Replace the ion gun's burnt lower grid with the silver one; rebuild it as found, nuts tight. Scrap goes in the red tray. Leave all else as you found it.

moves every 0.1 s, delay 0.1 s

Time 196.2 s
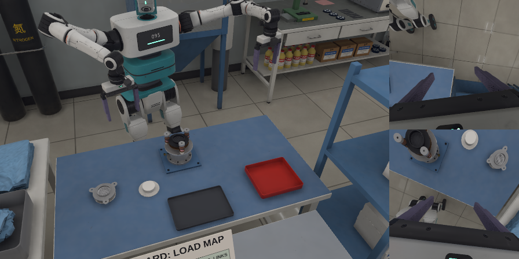C538 R421709542500600500418500443128e355615569 L594695633500600500582500557128e562639700

hold
B504500495
B516500484
B531499469
R500502497 L501502496 B544498455
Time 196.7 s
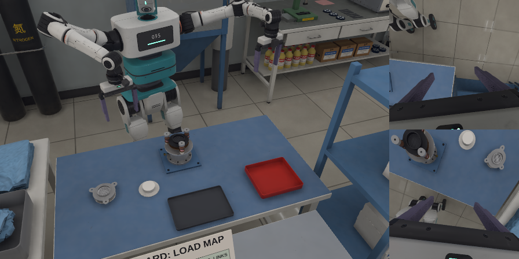C538 R418708538500600499415500447128e354615567 L596695620500600499585500553128e567639688

L500501496 B553497446
L499500498 B557497443
B555498444
B548498450
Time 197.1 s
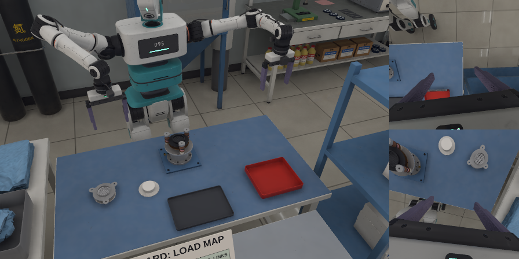C538 R408709520500600500407500462128e350615561 L597696570500600500593500538128e580639643

B538498460
B525499474
B510500489
R501499502 L501499504 B500500491
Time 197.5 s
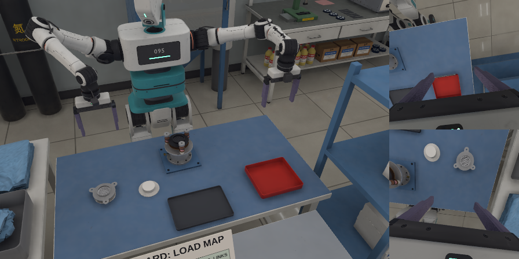C538 R401709512500600500404500471128e347615558 L594696545500600501596500529128e584639620

R501498502 L501499504 B498500479
L499499499 B499500461
B500500447
R498501500 B500500438
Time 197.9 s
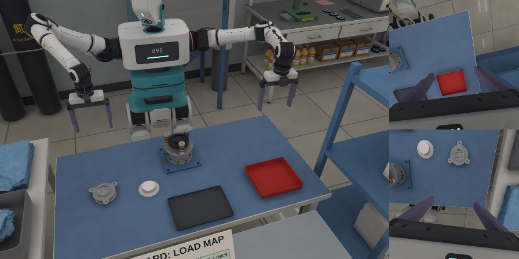C538 R389709518500600500402500481128e340615570 L585696532500600500598500519128e582639606

B501500433
L500500500 B501500432
B500500435
L500500500 B500500443
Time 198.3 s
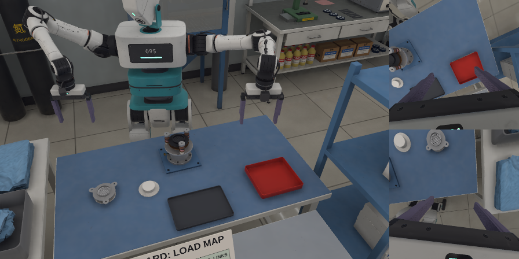C538 R367709533500600500400500501128e330616594 L561696506500600500600500499128e574639579

B500500454
B500500468
R501500499 B500500483
R502500499 L502500501
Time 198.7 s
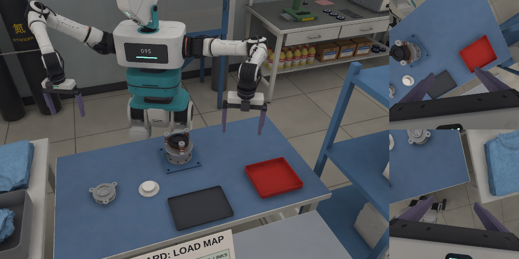C538 R357709543500600500401500512128e326615606 L547695495500600500599500488128e568639566

hold
hold
hold
L498500501500503500460
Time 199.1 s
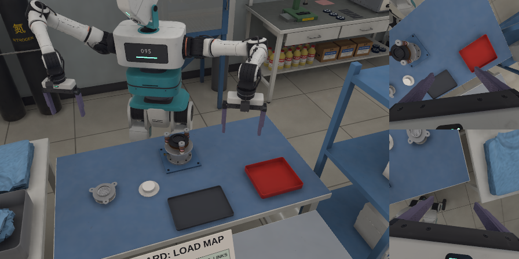C538 R358708542500600500401500512128e327615606 L548695495500600500599500488128e568639567

R500500500 L488501505500517500460
L476503511500532500460
L467504514500543500500
L463504516501549500500e499499499
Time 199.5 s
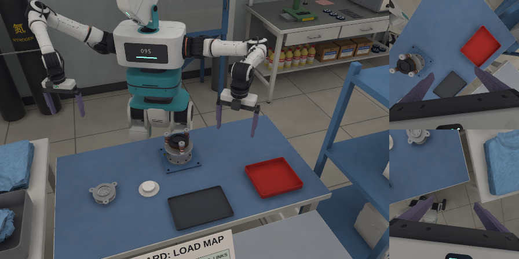C538 R358708542500600500401500512128e327615606 L539697499500600500585499447128e569640567

L462504517501551500500e497497497
L462505517500551501500e497500496
L462505516500551501460e496500495
L463505516501551501460e494498493
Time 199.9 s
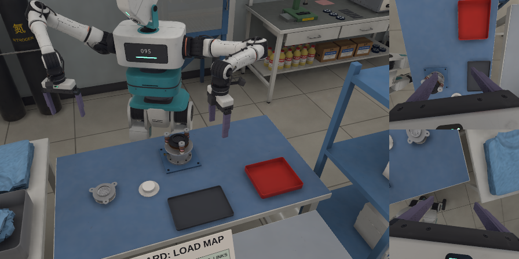C538 R358709542500600500401500512128e327615606 L522699507500600500522500403088e567640566

L462506517501551500460
L462507517500552500461
L463508516500552501500
L463508516501551501500e488497488
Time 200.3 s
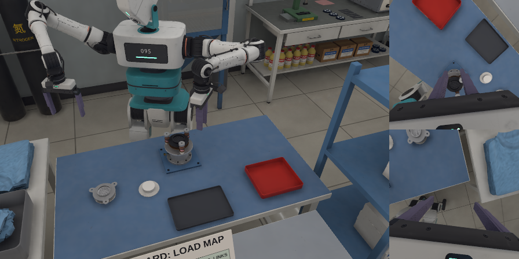C538 R358708542500600500401500512128e327615606 L505702514501600500446500416039e563640561

L463509516501551501500
L463509516500551501500
L463511516500551501500
L464513516500551500500e480501483
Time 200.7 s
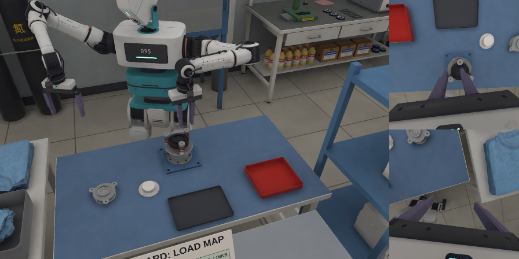C538 R358708542500600500401500512128e327615606 L488706521500600500402500479039e556640554

L465516515500552500500e479502483
L466518515500552501500e478506483
L469522514501551501500e479510484
L474524512500547501500e480512486
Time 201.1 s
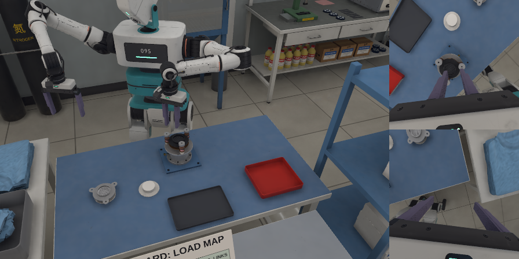C538 R358709542500600500401500512128e327615606 L474714528501600500417500555039e546642546

L485520506500529501500
L495513502
L500508500
L501504500
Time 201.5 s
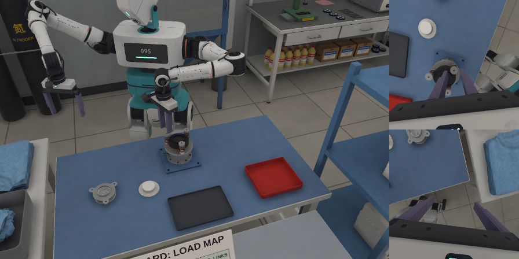C538 R358708542500600500401500512128e327615606 L470721529500600500433500575039e543646543

L500501500500500500500
L500500500
hold
hold
L500502499500505500500
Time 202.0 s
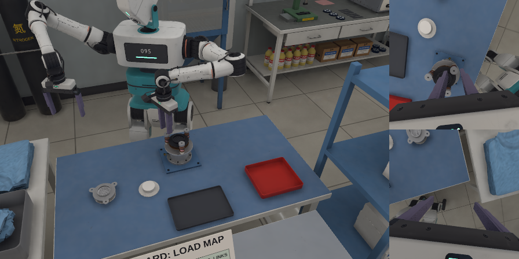C538 R358708542500600500401500512128e327615606 L470721529500600500434500575039e543646543

L500504499500509500500
L500508500500507500500
L500512501
L500515501
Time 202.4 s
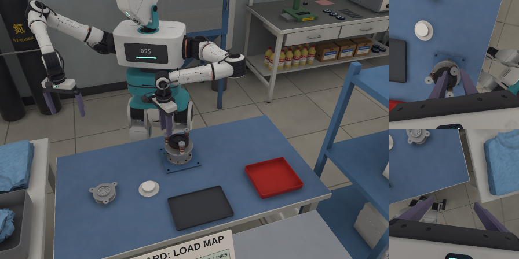C538 R358708542500600500401500512128e327615606 L470725529500600500441500581039e543648543

L500515500
L500510500
L500505500
hold
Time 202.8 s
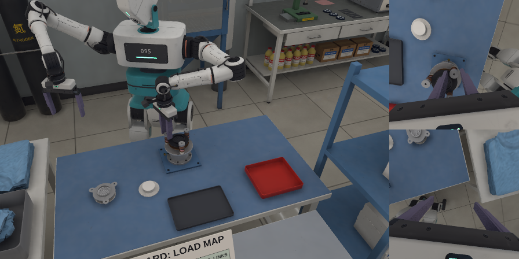C538 R358708542500600500401500512128e327615606 L470729529500600500441500581039e543650542

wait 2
L500499499500500500461
hold
L500500500
hold
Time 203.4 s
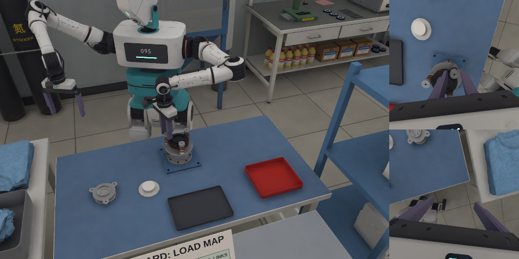C538 R358708542500600500401500512128e327615606 L470729529500600500441500581039e543650543

hold
hold
L500500500500487500500e499496500
L500500500499465500500
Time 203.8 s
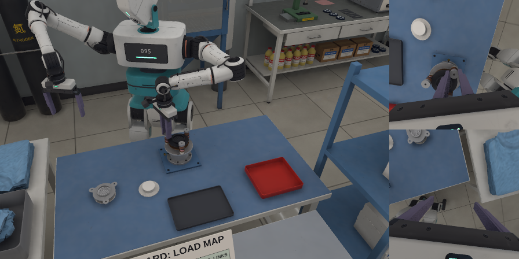C538 R358708542500600500401500512128e327615606 L470729529500600500439500579025e543650543

L500500500499451500500
L500500500500446500500e499498500
L500500500500445500500
L500500500500445500500
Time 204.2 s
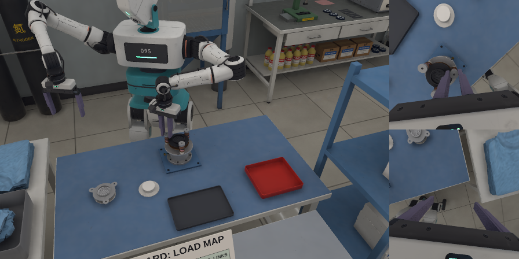C538 R358709542500600500401500512128e327615606 L470729529500600500401500517025e543649543

L500500500500445500500e498497500
L500500500500445500500
L500500500500445500500
L500500500500445500500e499496500
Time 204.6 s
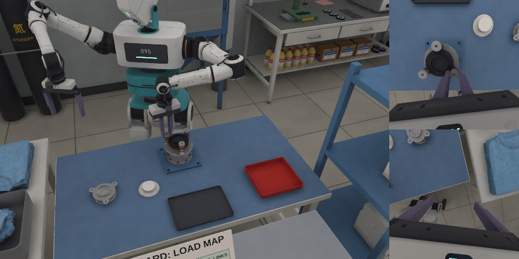C538 R358709542500600500401500512128e327615606 L470729529500600500421500438025e542648543

L500500500500445500500
L500500500500445500500
L500500500500445500500e499498500
L500500500500445500500
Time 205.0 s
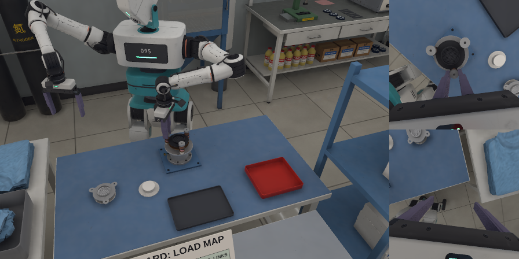C538 R358708542500600500401500512128e327615606 L470729529500600500493500400025e542647543

L500500500500446500500e500494501
L500500500500446500500
L500500500500445500500
L500500500500445500500
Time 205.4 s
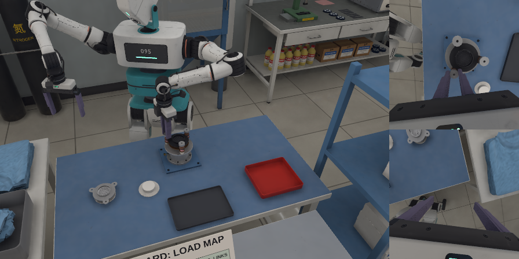C538 R358709542500600500401500512128e327615606 L470729529500600500569500428025e542645543

L500500500500445500500e498496500
L500500500500445500500
L500500500500445500500e500494501
L500500500500445500500
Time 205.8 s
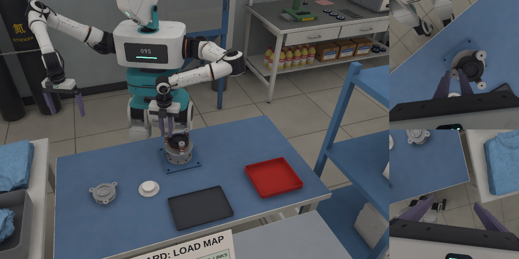C538 R358708542500600500401500512128e327615606 L470729529500600500600500504025e541644543

L500500500500445500500
L500500500500445500500e498496500
L500500500500446500500
L500500500500445500500
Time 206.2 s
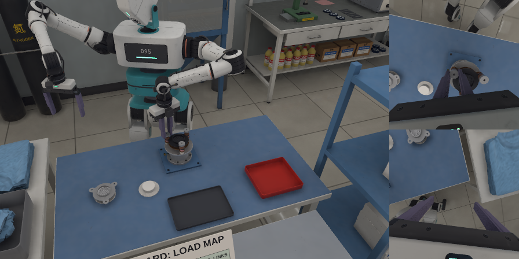C538 R358708542500600500401500512128e327615606 L470729529500600500564500577025e541642543

L500500500500457500500e500495501
L500500500500480500500
hold
hold
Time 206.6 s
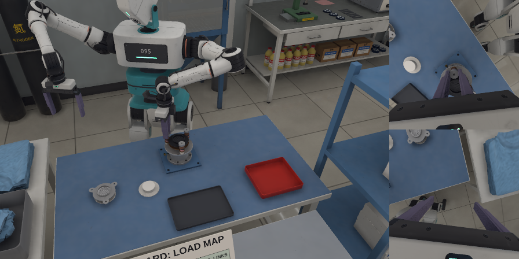C538 R358709542500600500401500512128e327615606 L470729529500600500520500598025e541641543

L500500500500500500511
hold
hold
hold
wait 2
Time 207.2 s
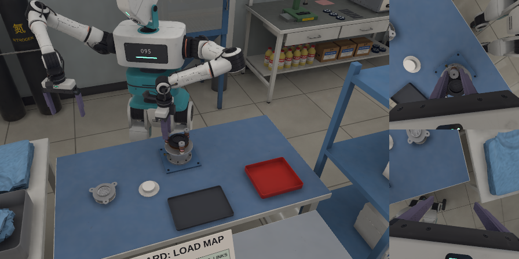C538 R358708542500600500401500512128e327615606 L470729529500600500520500598036e541641543

L500500500500504500500
L500500500500523500500
L500500500500544500500
L500501500500553500500e502503500
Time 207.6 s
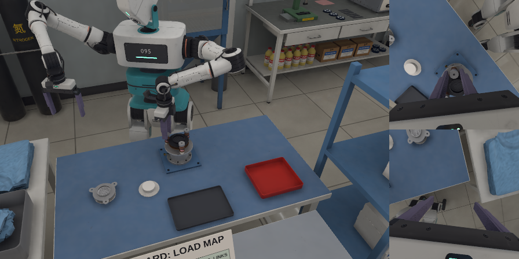C538 R358708542500600500401500512128e327615606 L470729529500600500544500590036e541642543

L501501500500555500500
L500500500500555500500
L500500500500555500500e502503500
L500500500500555500500
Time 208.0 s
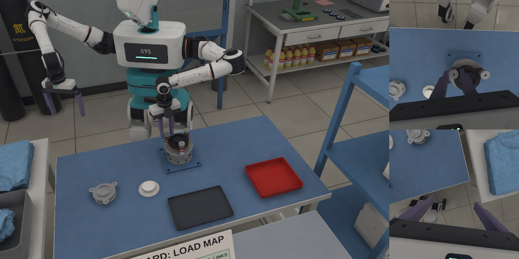C538 R358708542500600500401500512128e327615606 L470729529500600500596500528036e542644543

L500500500500554500500
L500500500500554500500e499503499
L501500499500555500500
L500500500499555500500
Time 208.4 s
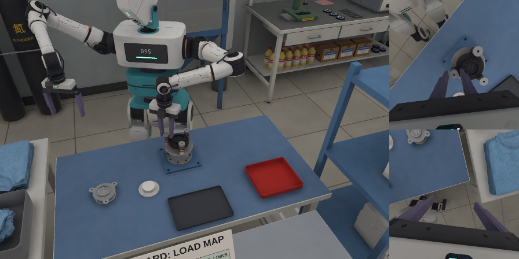C538 R358708542500600500401500512128e327615606 L470729529500600500585501448036e542646543

L500500500499555500500e500501500
L500500500500555500500
L500500500500554500500
L500500500500554500500e501502500
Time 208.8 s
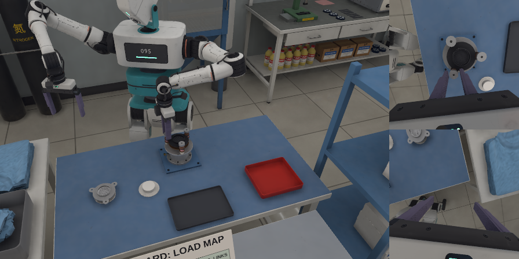C538 R358709542500600500401500512128e327615606 L470729529499600500518500402036e543647543

L500500500500555500500
L500500500499555500500
L500500500499555500500e500501500
L500500500500555500500
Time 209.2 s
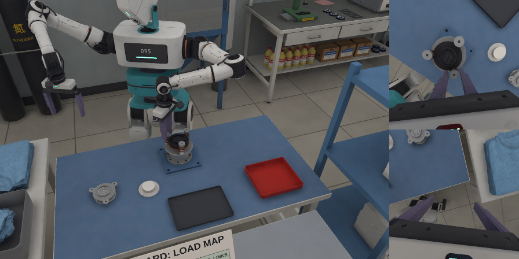C538 R358709542500600500401500512128e327615606 L470729529500600500439500421036e543648543

L500500500500555500500
L500501500500554500500e501501500
L500500500499554500500
L500499500499555500500
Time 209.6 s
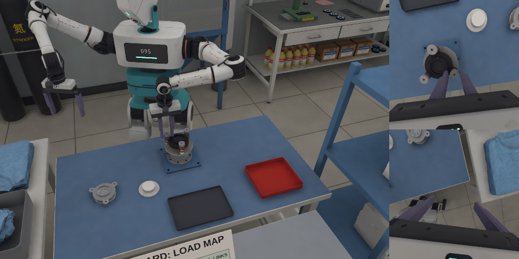C538 R358708542500600500401500512128e327615606 L470729529500600500400500492036e543649543

L500500500500551500500e500501500
L500501500500532500500
L500500500500511500500
hold
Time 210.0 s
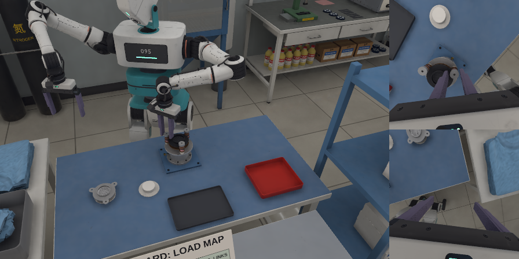C538 R358709542500600500401500512128e327615606 L470729529500600500413500550036e543649543

hold
L500500500500500500464
hold
hold
hold
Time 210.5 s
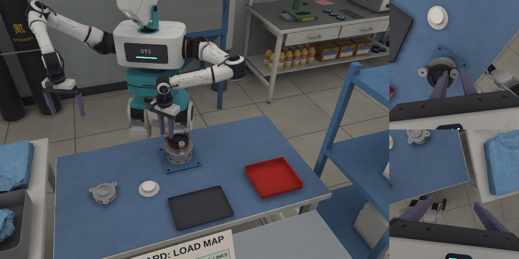C538 R358708542500600500401500512128e327615606 L470729529499600500413500550027e543649543

hold
hold
L501500499500496500500
L501500499500476500500
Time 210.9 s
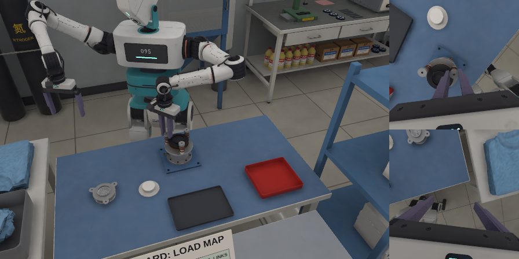C538 R358708542500600500401500512128e327615606 L470729529499600500412500548027e543649543

L501500499500456499500
L501500499500447500500e498496500
L501500499500444500500
L501500499500444500500
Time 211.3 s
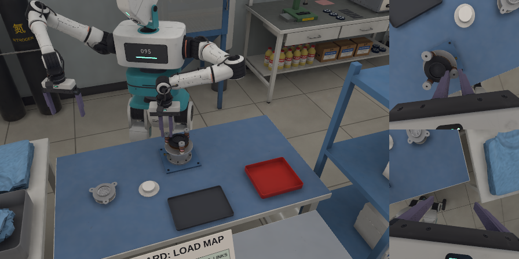C538 R358709542500600500401500512128e327615606 L470729529500600500403500476027e543648543

L501500499500445500500e499497500
L501500499500445500500
L501500499500444500500
L501500499500444500500e499497500
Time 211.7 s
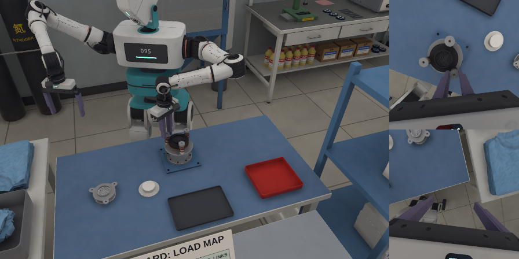C538 R358709542500600500401500512128e327615606 L470729529500600500453500412027e542648543

L501500500500444500500
L501500500500445500500e501496501
L501500500500445500500
L501500500500444500500
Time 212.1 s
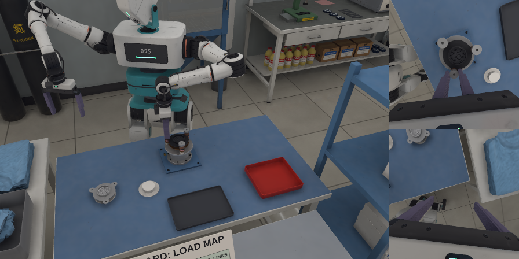C538 R358709542500600500401500512128e327615606 L470729529500600500534500406027e542646543

L501500500500444500500e501495501
L501500500500445500500
L501500500500446500500
L501500500500445500500e501495501
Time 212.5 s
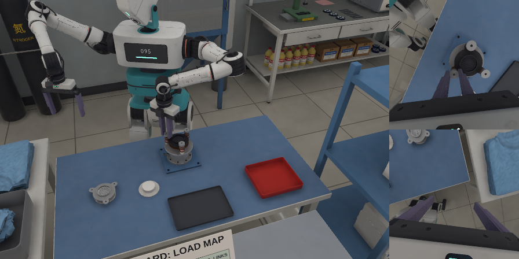C538 R358709542500600500401500512128e327615606 L470729529500600500593500462027e542645543

L501500500500445500500
L501500500500445500500
L501500500500445500500e500496501
L501500500500445500500
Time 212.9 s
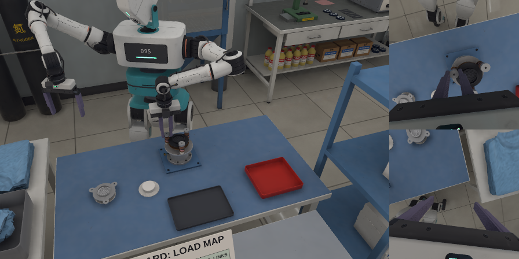C538 R358709542500600500401500512128e327615606 L470729529500600500590500544027e541643543

L501500500500445500500
L501500500500445500500e499494501
L501500500500449500500
L501500500500469500500
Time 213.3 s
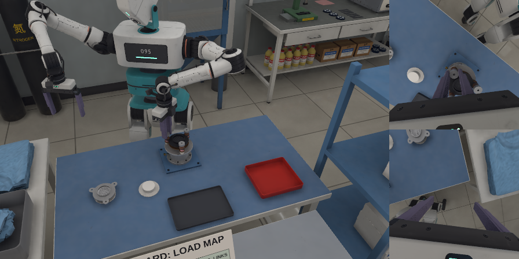C538 R358709542500600500401500512128e327615606 L470729529500600500530500595027e541641543

L501500500500489500500
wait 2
L501500500500501500510
L501500500500501500509
hold
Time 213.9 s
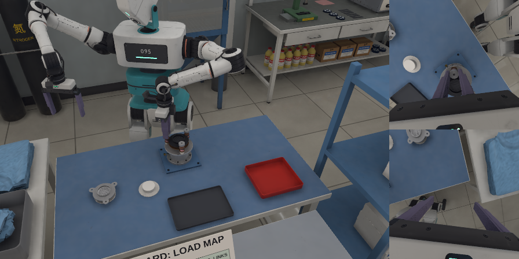C538 R358709542500600500401500512128e327615606 L470729529500600500520500598027e541641543

hold
hold
hold
L499500499499504500500
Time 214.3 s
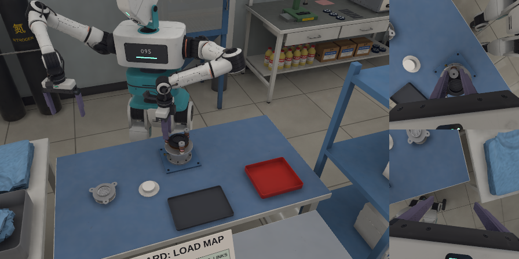C538 R358708542500600500401500512128e327615606 L470729529500600500520500598036e541641543

L499500499500523500500
L499500500500544500500e502501500
L500500500500553500500
L500500501500555500500
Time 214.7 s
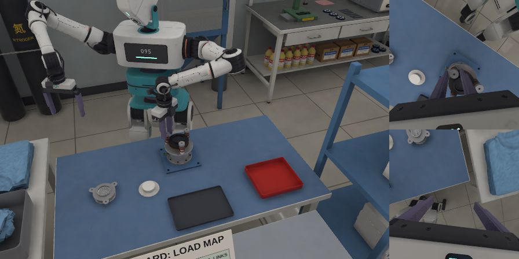C538 R358708542500600500401500512128e327615606 L470729529500600500569500572036e541642543

L500500501500555500500e502503500
L500500500500555500500
L500500500500555500500
L500500500500555500500e501503500
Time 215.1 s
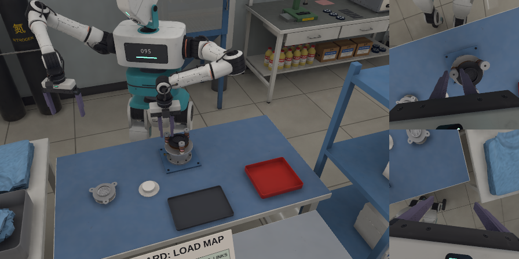C538 R358709542500600500401500512128e327615606 L470729529500600500600500497036e542645543

L500500500500554500500
L500500500500554500500
L500500500500555500500e498502499
L500500500500555500500
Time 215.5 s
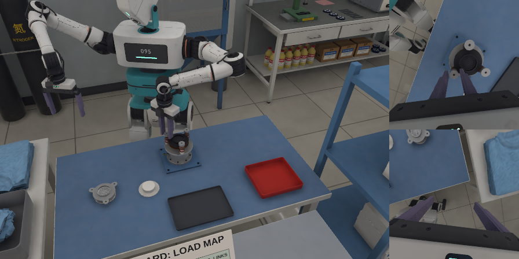C538 R358708542500600500401500512128e327615606 L470729529500600500565500424036e542646543

L500500500500555500500
L500501500500555500500e501501500
L500500499499554500500
L500499500499554500500
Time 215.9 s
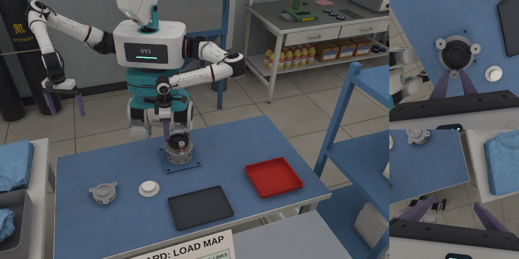C538 R358709542500600500401500512128e327615606 L470729529500600500487500401036e542647543

L500500500500555500500
L500500500500555500500e500501500
L500501500500555500500
L500500500500555500500
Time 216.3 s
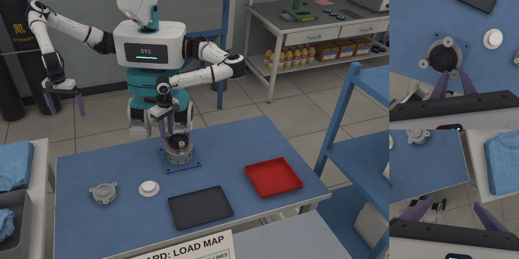C538 R358709542500600500401500512128e327615606 L470729529500600500418500443036e542648543

L500500500500555500500e501501500
L500500500500554500500
L500500500500554500500
L500500499500551500500e501501500
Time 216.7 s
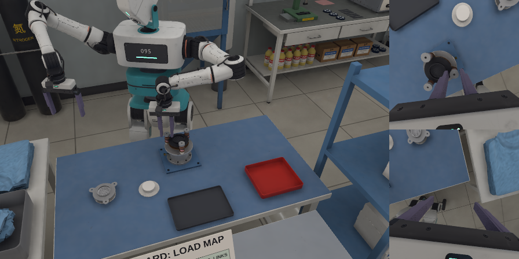C538 R358708542500600500401500512128e327615606 L470729529500600500403500523036e542649543

L500500500500532500500
L500500500500511500500
hold
L500500500
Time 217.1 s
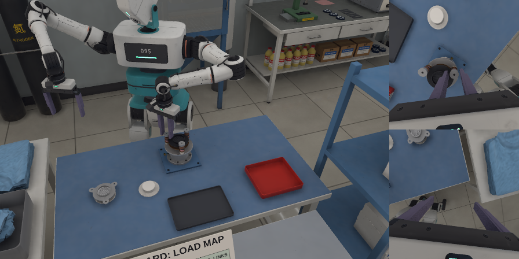C538 R358709542500600500401500512128e327615606 L470729529500600500413500550036e542649543

L500500500500500500464
hold
hold
hold
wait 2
